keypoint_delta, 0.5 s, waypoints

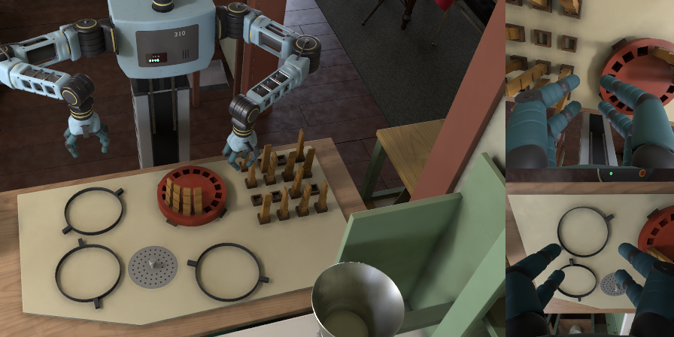R -382 1316 1185, 0 100 0, 96 0 28, 65, tips 19 -40 131, 19 40 131, -19 40 131, -19 -40 131. L 63 1393 1225, 1 100 0, -90 1 -44, 22, tips 19 19 131, 19 -19 131, -19 -19 131, -19 19 131. Base. Camera 2455, 5 76 65, 100 -7 0

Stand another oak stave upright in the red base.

R501500500503499502495499499t500500500i500500500m500500500r500500500 L688516541500498508496500492t500499500i500500500m500500500r500500500 B500500500
